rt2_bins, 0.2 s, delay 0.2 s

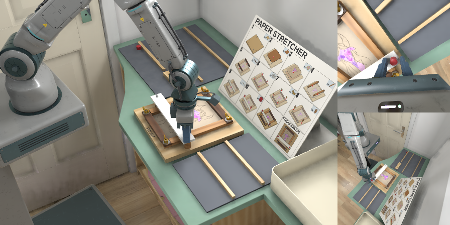R 385 -352 74, 0 0 -100, -65 -76 0, 32. Base. Camera -226 -1227 1065, 41 65 -64, 81 -58 -7

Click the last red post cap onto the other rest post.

0 131 139 136 128 128 130 180 128 128 128
